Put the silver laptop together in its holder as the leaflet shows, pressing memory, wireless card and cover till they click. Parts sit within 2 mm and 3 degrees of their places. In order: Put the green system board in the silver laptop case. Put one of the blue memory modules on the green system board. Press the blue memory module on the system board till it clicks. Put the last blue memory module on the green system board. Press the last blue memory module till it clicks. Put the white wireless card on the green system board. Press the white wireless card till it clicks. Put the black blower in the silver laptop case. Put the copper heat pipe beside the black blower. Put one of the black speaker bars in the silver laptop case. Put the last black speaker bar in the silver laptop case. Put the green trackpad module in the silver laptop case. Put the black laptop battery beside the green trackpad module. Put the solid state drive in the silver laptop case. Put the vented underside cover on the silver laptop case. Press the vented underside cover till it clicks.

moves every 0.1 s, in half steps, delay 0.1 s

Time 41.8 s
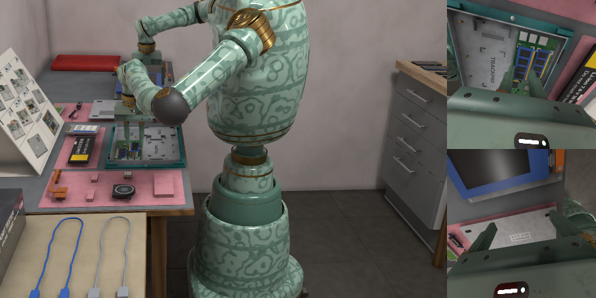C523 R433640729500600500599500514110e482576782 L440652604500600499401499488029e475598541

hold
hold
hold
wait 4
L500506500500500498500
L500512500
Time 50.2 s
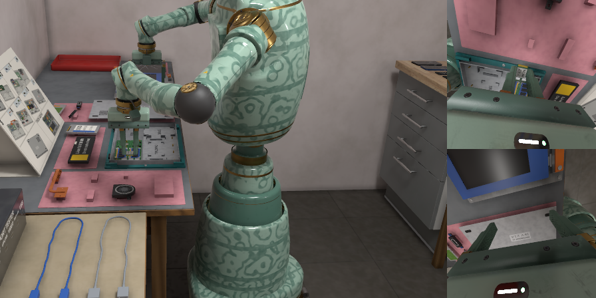C523 R433640729500600500599500514110e482576782 L441646581499600499401499486021e488590526

L497498603
L497500603
L498506597
L498514583
L500522559
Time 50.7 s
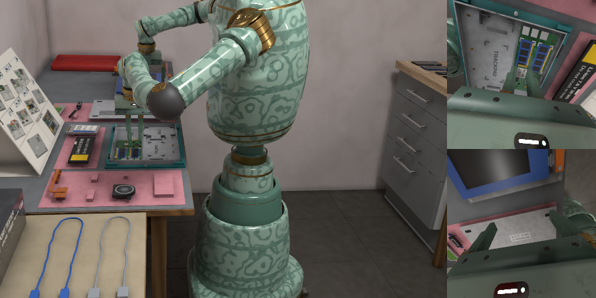C523 R433640729500600500599500514110e482576782 L440647608499600499401499486021e471595544

L501530535e498530530
L500524514
L499514504
hold
L502502500
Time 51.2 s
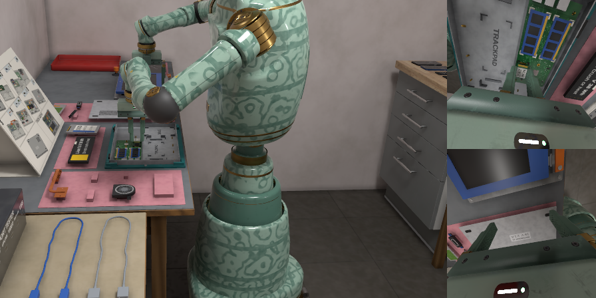C523 R433640729500600500599500514110e482576782 L440653617500600499401499486021e468601552

hold
hold
L500498500
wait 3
L500502500502500500500
L500504500504500501500
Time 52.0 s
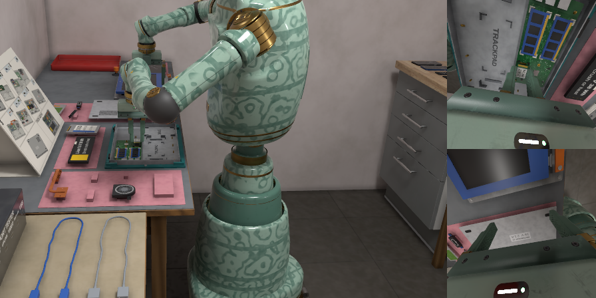C523 R433640729500600500599500514110e482576782 L440653618499600499401499486021e468601552

L500506498504500501500
L500508498
L500508500502500500500
L500506500
hold
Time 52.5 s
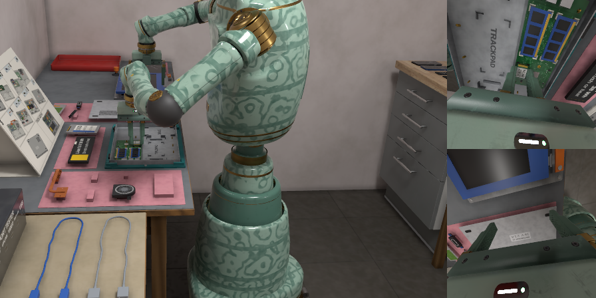C523 R433640729500600500599500514110e482576782 L440655617499600502401499486021e470603551

hold
L502500500
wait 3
L500500500500500500505
hold
hold
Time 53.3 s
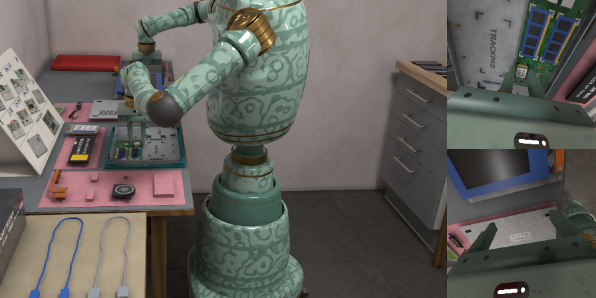C523 R433640729500600500599500514110e482576782 L440656617499600502401499486026e470603551

hold
L500496500498500500500
L500492498494500499500
L502492498494500499500
L502496500
L502498502
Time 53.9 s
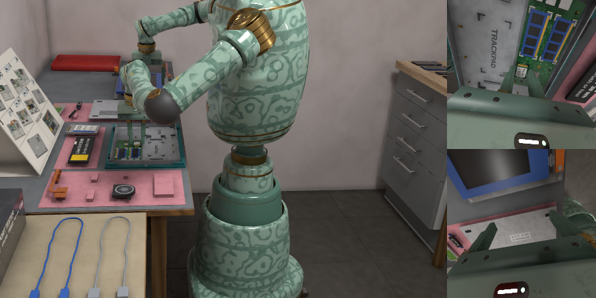C523 R433640729500600500599500514110e482576782 L440655617500600499401499486026e469602551

hold
hold
L500498500500500500480
hold
L500500500
hold
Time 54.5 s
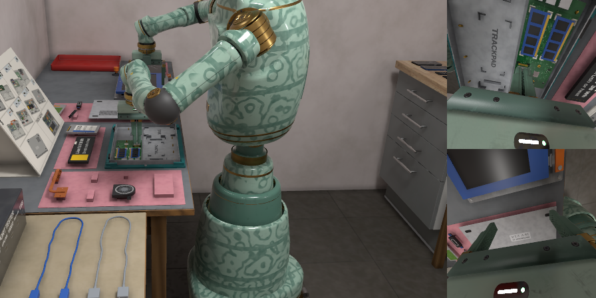C523 R433640729500600500599500514110e482576782 L440654617500600499401499486002e469601552

hold
L502504500
L502510500
L500514500
L500518500
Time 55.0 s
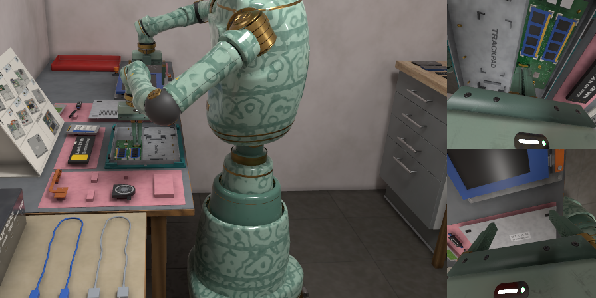C523 R433640729500600500599500514110e482576782 L440655617499600499401499486002e469602552

L500524500
L500528498
hold
hold
hold
L500512498
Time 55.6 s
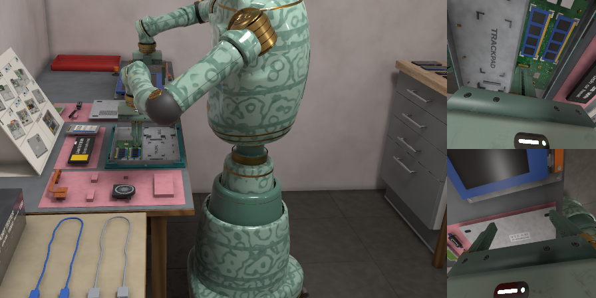C523 R434640729500600500599500514110e482576782 L440656617499600499401499486002e469602552

L501494494
L501466476
L502442456500500500540
L504454428500500500540
L505478406500500500540e551480428
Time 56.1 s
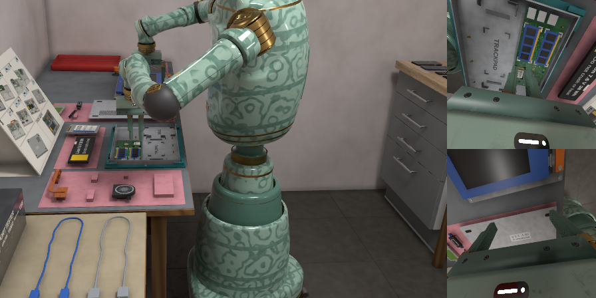C523 R433640729500600500599500514110e482576782 L440648611500600499401499486032e469597547

L505492396500500500530e565488428
L507498394
L507500396
L507502396
L505500394
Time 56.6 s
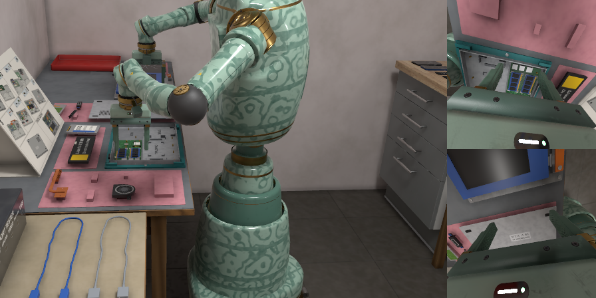C523 R433640729500600500599500514110e482576782 L442646583499600500401499486072e486592528

L505500392
L507500394
L506500398
L506502404
L504506414
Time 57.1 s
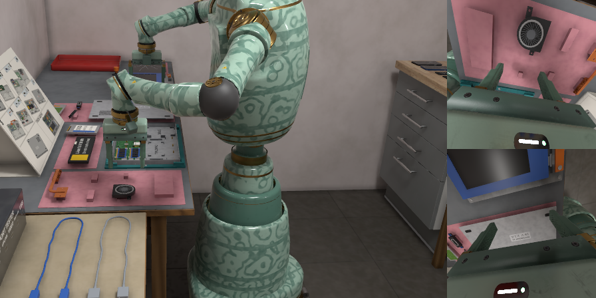C523 R433640729500600500599500514110e482576782 L443646554499600500401499486072e503584517

L505516436
L504522458
L503520478
L501512492
L500506498
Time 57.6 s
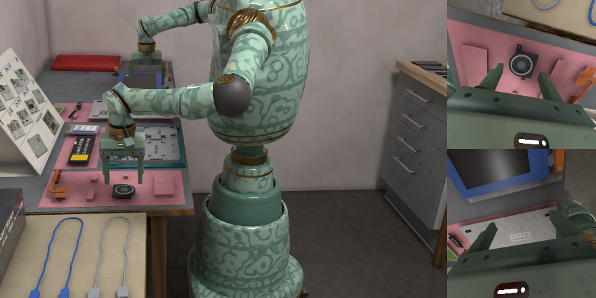C523 R433640729500600500599500514110e482576782 L444650541500600500401499486072e510581515

hold
hold
hold
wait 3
L502508502500500500494
L502516502
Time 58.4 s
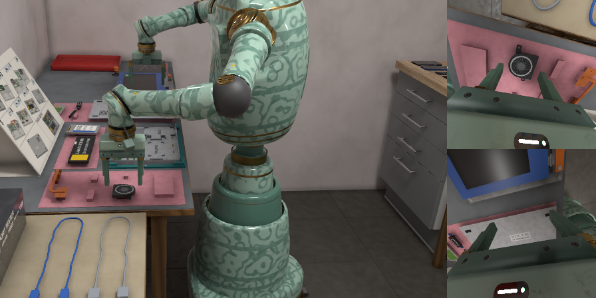C523 R433640729500600500599500514110e482576782 L444651541499600499401499486071e510581515

L502520500
L502516500
L500510500
hold
hold
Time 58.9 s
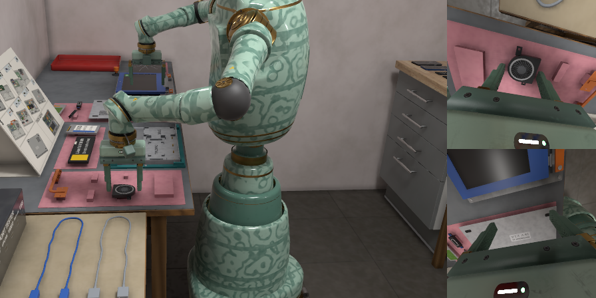C523 R433640729500600500599500514110e482576782 L444655542500600499401499486066e509583516

L502498500500500500488
hold
hold
hold
hold
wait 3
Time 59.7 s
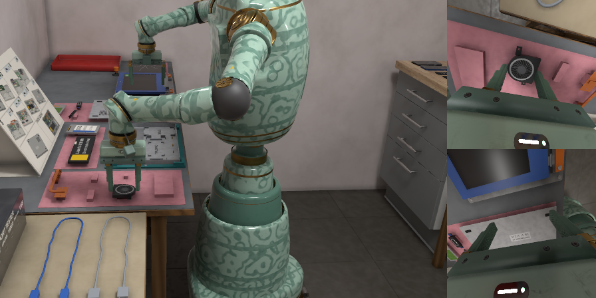C523 R433640729500600500599500514110e482576782 L444655542500600499401500486057e509583516

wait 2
L500484502
L499468510
L496458530
L492458555
L490472581
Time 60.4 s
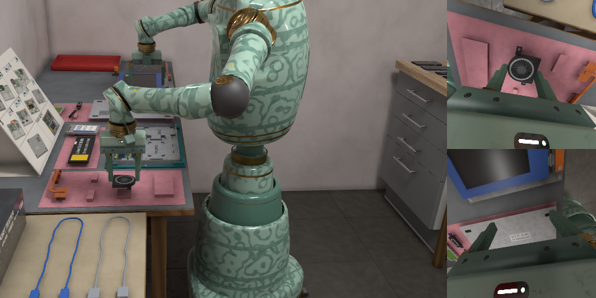C523 R433640729500600500599500514110e482576782 L444648546499600499401499486057e509582515

L488490597
L487498605
L487498607
L487498607
L487498607
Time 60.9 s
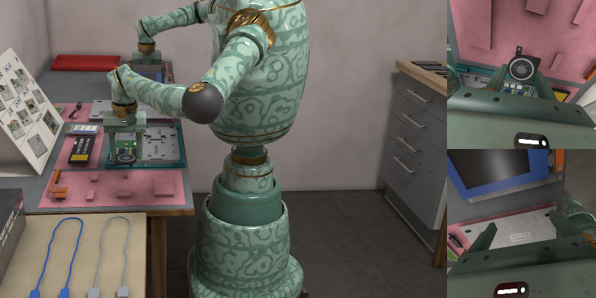C523 R433640729500600500599500514110e482576782 L440646573500600499401499486057e494588522

L489498607
L489500606
L489500606
L487498605
L489498607e440516580
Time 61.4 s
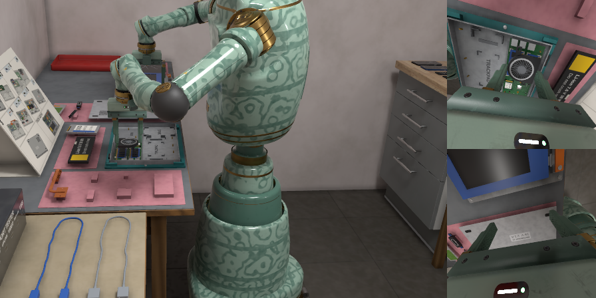C523 R433640729500600500599500514110e482576782 L437646602500600499401500486057e475594538

L489498607
L489498607
L487498605
L488502599
L489508589e478512582
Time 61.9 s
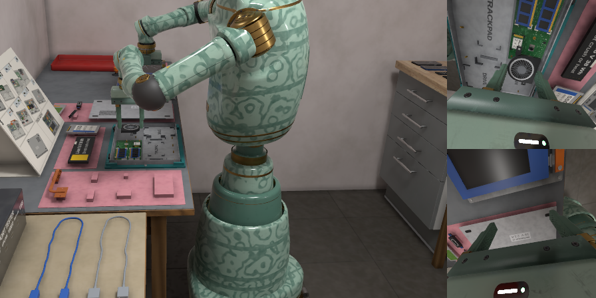C523 R433640729500600500599500514110e482576782 L433646631500600499401500486057e459596562

L493520564
L497528538
L497524518
L499516506
hold
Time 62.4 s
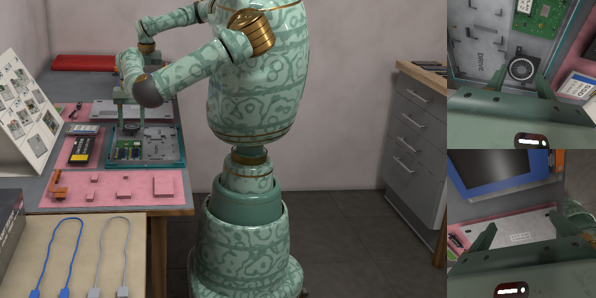C523 R433640729500600500599500514110e482576782 L431652644500600499401500486057e457600577

hold
hold
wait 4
L500506500
L500514500
L500516500
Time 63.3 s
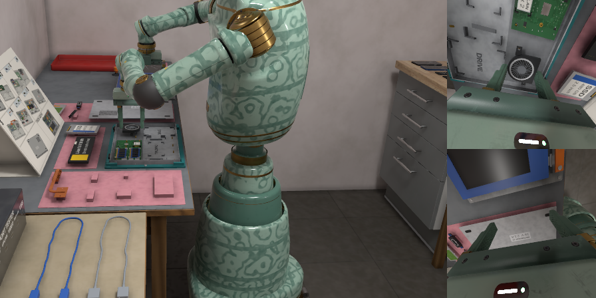C523 R433640729500600500599500514110e482576782 L431653644500600499401500486057e457601577

L500512500
L502508500
L502506500
hold
hold
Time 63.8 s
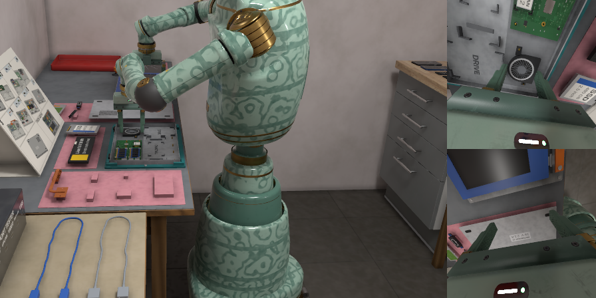C523 R433640729500600500599500514110e482576782 L431656644500600499401500486057e458603577

hold
hold
L500500500
hold
hold
L502500500500500500505
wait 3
L500496500
L500484498500502500500
